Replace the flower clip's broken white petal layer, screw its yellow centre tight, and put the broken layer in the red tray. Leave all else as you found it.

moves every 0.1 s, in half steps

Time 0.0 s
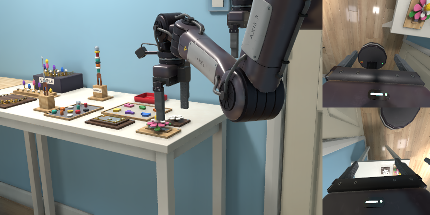C515 R559547561500600500447500415110e627448563 L504575503500600500553500585110e536544421

R500498497 L500498497
E510504
E535514
E565526
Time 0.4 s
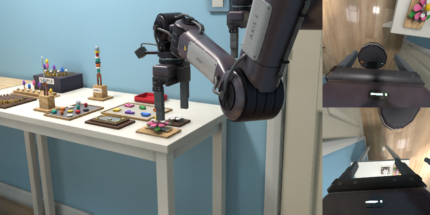C515 R559547561500600500447500415110e627448563 L504575503500600500553500585110e536544421

E585534
R502498496 E584534
E561525
hold
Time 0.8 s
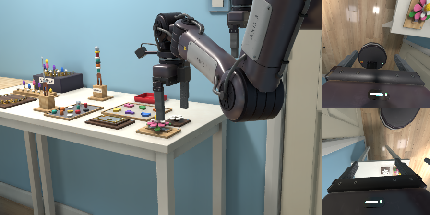C515 R559547561500600500447500415110e627448563 L504575503500600500553500585110e536544421

hold
hold
hold
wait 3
B500501498
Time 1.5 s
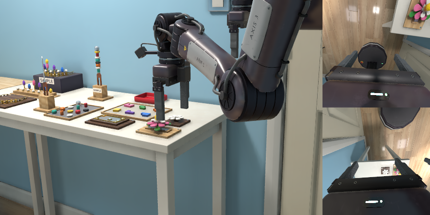C515 R559547561500600500447500415110e627448563 L504575503500600500553500585110e536544421

B501504494
B503508489
B505513483
B506517478
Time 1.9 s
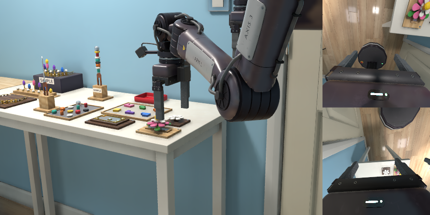C515 R561547560500600500444500417110e628448560 L504575504500600500556500583110e533544421

B507520473
B508523468
B510527462
B511530458
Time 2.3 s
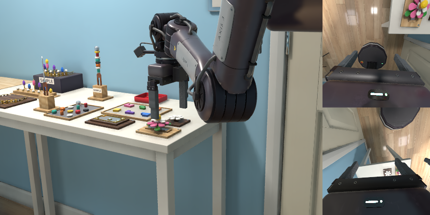C515 R564547556500600500436500423110e631448549 L502575505500600500564500577110e523544421

B513533453
B514536449
B515540445
B516543441
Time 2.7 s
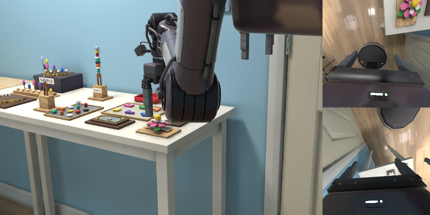C515 R569547549500600500425500434110e634448532 L500575509500600500575500566110e508544422

B518545437
B519547433
B520549430
B520551427
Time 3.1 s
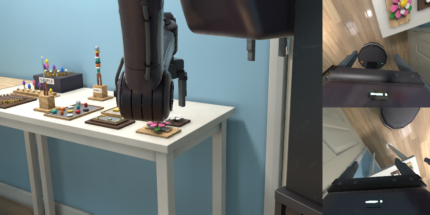C515 R573547539500600500413500450110e634448510 L498575514500600500587500550110e488544427

B521553425
B522555423
B524557420
B524558418
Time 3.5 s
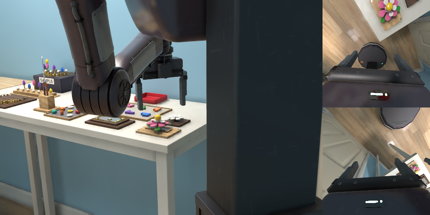C515 R576547527500600500404500472110e628448484 L497575520500600500596500528110e467544438

B524558417
B524558417
B525559416
B525560415
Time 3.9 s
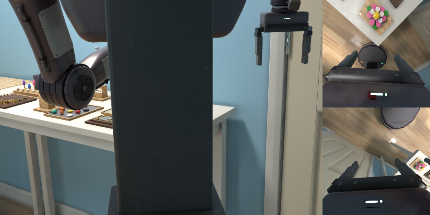C515 R576547513500600500400500498110e615448458 L498575527500600500600500502110e447543456

B525560415
B524559416
B524558417
B524558418
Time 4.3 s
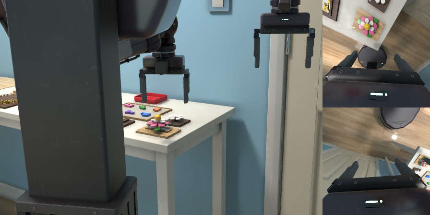C515 R572547500500600500403500524110e596448437 L500575534500600500597500476110e433543478

B524558418
B523556420
B522554423
B522553425
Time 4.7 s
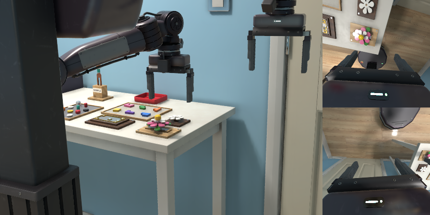C515 R565547489500600500412500547110e573448422 L504575539500600500588500453110e425543501

B521552428
B519549431
L497500499 B518547434
B518545437
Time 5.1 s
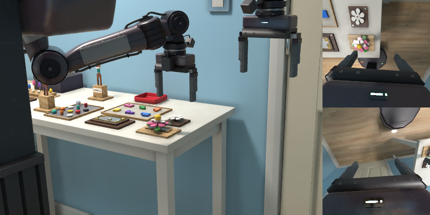C515 R558547481500600500424500565110e551449413 L508575543500600500576500435110e423543523

B517542441
B515538445
B513536450
B512533454
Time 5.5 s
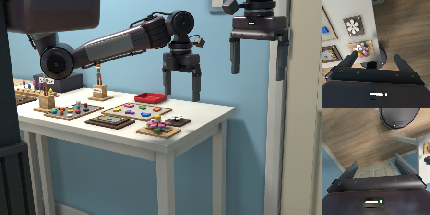C515 R550547476500600500436500577110e532449410 L512575546500600500564500423110e425544540

B511530458
B510526463
B508523469
B506519474
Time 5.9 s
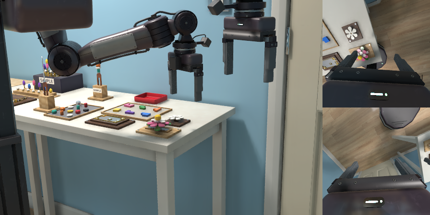C515 R545547473500600500445500584110e519449410 L515575547500600500555500416110e428544552

B505515479
B504511484
B503508489
B501504494
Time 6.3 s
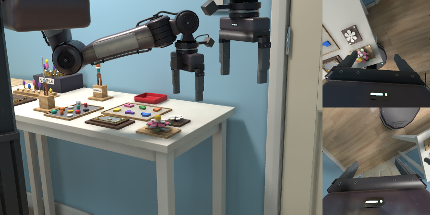C515 R542547472500600500450500586110e513449410 L516575547500600500550500414110e429544557

hold
hold
hold
R496492502 L496494502
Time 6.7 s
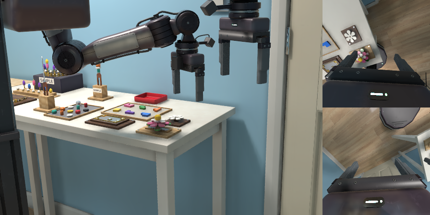C515 R542547472500600500450500587110e512449410 L516575547500600500550500414110e429544557

R497480503e502480504 L497480503e504480498
R496464502e503462503 L497464503e504462498
R497452500e501454501 L497452500e506454500
R496446499e499456501 L496448499e507456501
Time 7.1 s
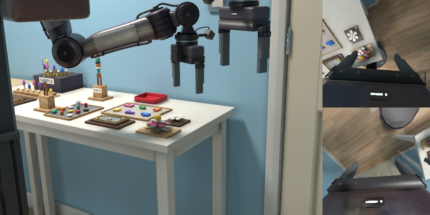C515 R542540472500600500450500586110e512442410 L516568547500600500550500414110e429537557

R497452500e500456503 L497452500e506458500
R497458500e502458504 L499458501e504458498
R497462500e504460504 L499464501e504458498
R497472500e506462505 L497474500e501460499
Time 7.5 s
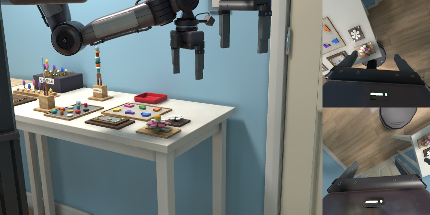C515 R542530472500600500450500587110e512433410 L516558547500600500550500414110e430528557

hold
hold
hold
hold
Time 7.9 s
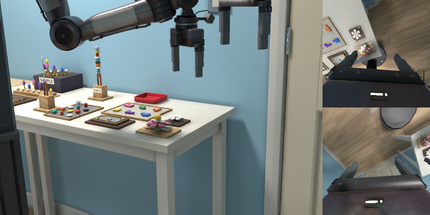C515 R542529472500600500450500587110e512431411 L516558547500600500550500414110e429526557

hold
hold
R497498503
R500502503503502497500
R506506503505504494500
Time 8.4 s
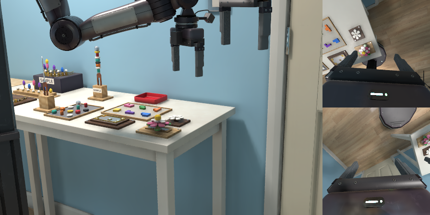C515 R543530472501600501451499587110e512431410 L516557547500600500550500414110e429526557

R509508502508504494500
R510510504510506492500
R513514506511508491500
R519516509514510488500e489538476
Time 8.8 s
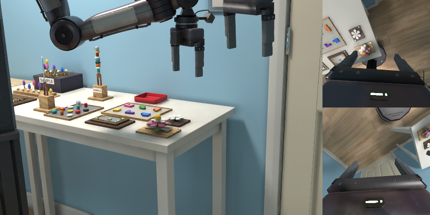C515 R546533473507599509455495589110e510436406 L516557547500600500550500414110e429526557

R522518509513512485500e487546475
R523520507515514484500
R523520507516518485500
R524522506518522484500
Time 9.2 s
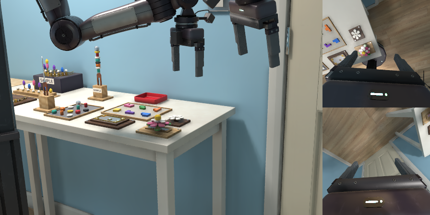C515 R552538475520596519466489593110e506447400 L516557547500600500550500414110e429526557

R524522503516524482500
R524522500516526482500
R524524497516530482500
R521526495516534482500e455576487
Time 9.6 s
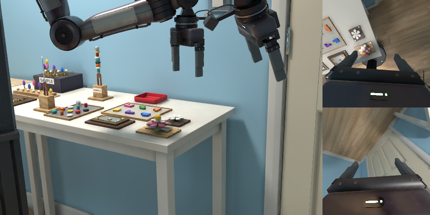C515 R558544475537590524484481597110e498464394 L516557547500600500550500414110e429526557

R517528491515538484500e450582493
R511528488512540487500e448586498
R504530487511542488500e446582506
R498530487511544491500e443582513
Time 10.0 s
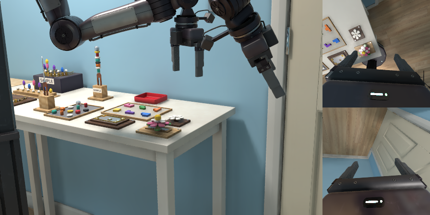C515 R561551472552584518513472595110e486482393 L516557547500600500550500414110e429526557

R492530488510544495500e440584521
R488528492510544498500e441584530
R480530498510542501500e441580538
R473530503510542504500e441576547
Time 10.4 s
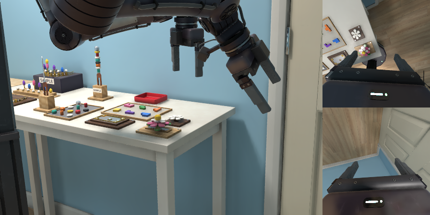C515 R558558470556583506543465583110e473500400 L516557547500600500550500414110e429526557

R466530507509540508500e445572552
R460530512509540511500e448566561
R454530518508538515500e449558565
R447530522508534518500e452550568
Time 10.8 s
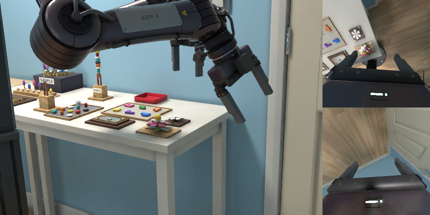C515 R549565473548588496569466564110e460514413 L516557547500600500550500414110e429526557

R443526530507532519500e457544569
R439524534507530522500
R440518537508526524500
R440514540508524524500
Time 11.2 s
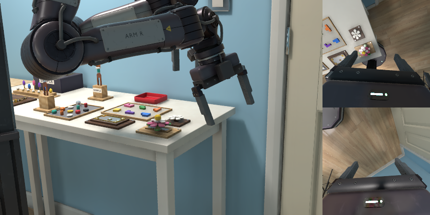C515 R536570481530595493586476545110e450523428 L516557547500600500550500414110e429526557

R441510541507522522500
R443506543507518522500
R448500542508514521500
R452498541507512519500
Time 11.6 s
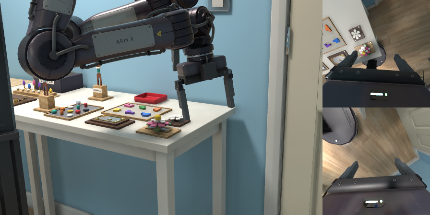C515 R525571490513599496594489532110e444526442 L516557547500600500550500414110e429526557

R457496536507510517500e486504539
R465496530505508515500
R470494524505506512500
R476494521505504510500
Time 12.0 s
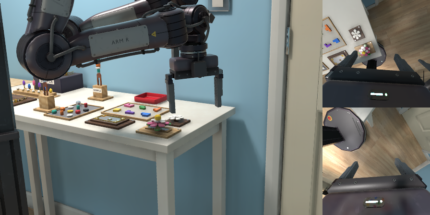C515 R518571496503600499596497527110e440527450 L516557547500600500550500414110e429526557

R482496514503502506500
R492498506
R496498502
hold
hold
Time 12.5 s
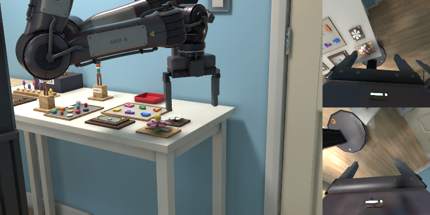C515 R516570498500600500597500526110e439527452 L516557547500600500550500414110e429526557

hold
hold
R497498500
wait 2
R492500512499504501500 L488502508500498500500
R486504528500508500493 L474508517500494500496
R478508548500514500500 L456518531500490500500
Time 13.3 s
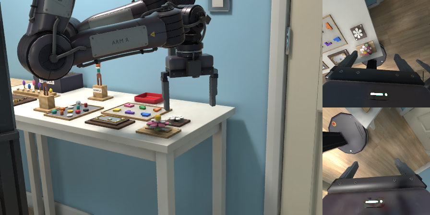C515 R514571502500600500598500522110e441527451 L513559550500600500553500415110e427526557

R469512567500520500486 L439524544500488500492
R462516584500526500500 L422530554500484500500
R458518597500530500482 L414536560500482500488
R457520601500532500500 L408538563500480500500
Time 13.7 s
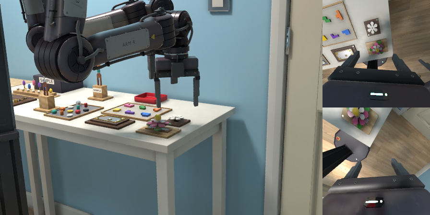C515 R506575521500600499600500501089e450529450 L496566562500600500563500422098e410530560

R457520601501530499493 L408538563500480500495
R457520601503530500500e553506543 L410536561500480500500
R458518597501530501495e550502556 L410536561500480500496
R462516587501528501500e536498562 L411538560501482501500
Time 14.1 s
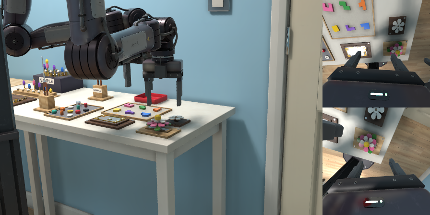C515 R498580543500600499598500479077e462530459 L476574576500600499574499433089e390529557

R467514575501524499500 L414538560501482501497
R477510552501516499500 L422532554501482499500
R486504530503510500500 L433526544501486499500
R494502513 L452518529501490501500
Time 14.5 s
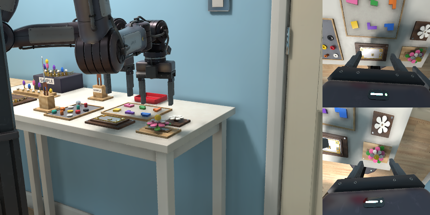C515 R493582554500600500595500468077e465529468 L460581587501600499581499442086e380526547

R499500501500502500497 L471512517501492501500
L486506506
hold
L500498497
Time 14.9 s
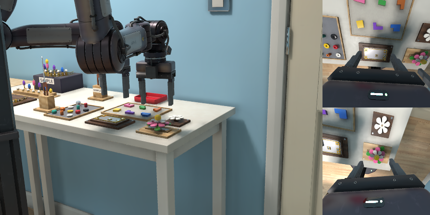C515 R493582554500600500594500467075e466529469 L457583589500600500583500444086e379525544

hold
hold
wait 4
R501498496 L500498497
hold
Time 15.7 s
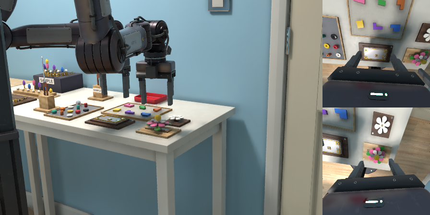C515 R493582554500600500594500467074e466529469 L457583589500600500583500444086e379525545

hold
hold
R499506499500500500493
R500514497500500500474
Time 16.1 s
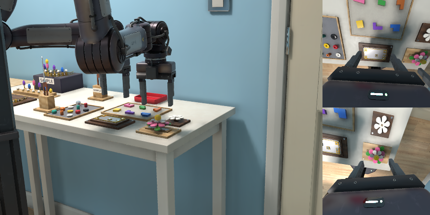C515 R493583554500600500594500467074e465529469 L457582589500600500583500444086e379525545

R500524497e493500510
R498530496501500501463e491500513
R500530497e488500511
R500528497501500499475e489498506
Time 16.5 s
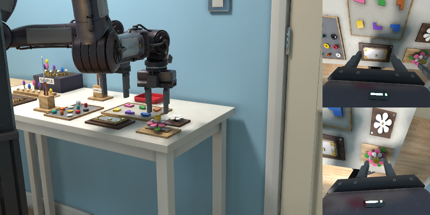C515 R494589554499600500594500467035e463529471 L457582589500600500583500444086e379525545

R500524497
R498520496
R500514497500500500500
R500508497
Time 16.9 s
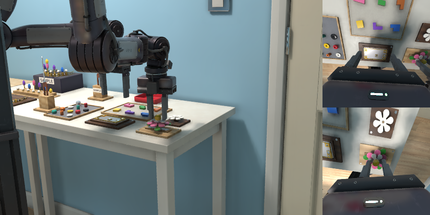C515 R494594553500600500594500467032e461529472 L457582589500600500583500444086e379525545

hold
hold
R499498499500500500468
hold
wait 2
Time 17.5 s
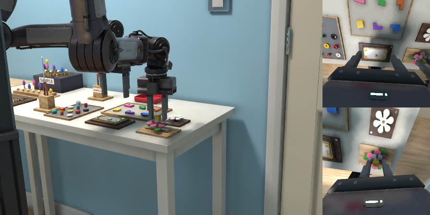C515 R493594553500600500594500467028e461529472 L457582589500600500583500444086e379525545

hold
R500498497
hold
hold
R500498497500478500500
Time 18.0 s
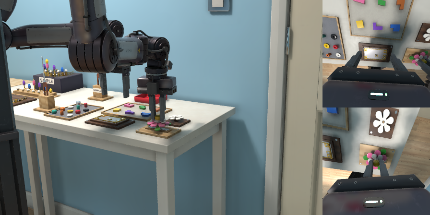C515 R493594553500600500595500469018e461529472 L457582589500600500583500444086e379525545

R500498497500450500500
R500498497500422500500
R500498497501400499500
R500500497501390499500
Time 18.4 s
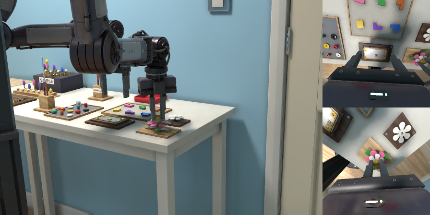C515 R494594553500600500595500532018e462529469 L457582589500600500583500444086e379525545

R500500497500390500500
R500498497500390500500
R500498497500390500500
R499498499500392500500
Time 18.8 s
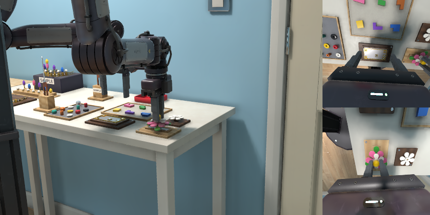C515 R494594553500600500539500592018e464530468 L457582589500600500583500444086e379525545

R499500499499392501500
R499500499499390501500
R498498496500390500500e519498512
R498498496500390500500
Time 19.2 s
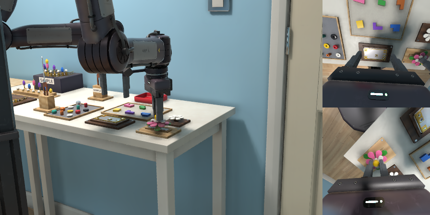C515 R494594553500600501457500590018e467529469 L457583589500600500583500444086e379525545

R498500496500390500500
R498500496499390499500
R498500496499390499500
R498498496497390500500
